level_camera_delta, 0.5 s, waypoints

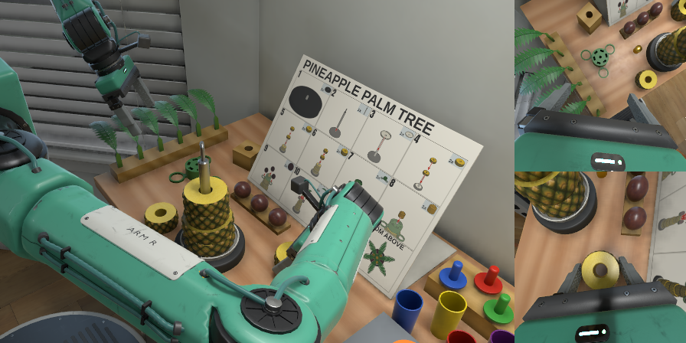R 66 706 641, -44 85 30, 56 0 83, 70. L -252 564 925, 40 92 -3, -7 0 -100, 110. Camera 727, 0 61 79, 100 0 0

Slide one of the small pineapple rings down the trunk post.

R495459501500500500498 L500500500500500500501
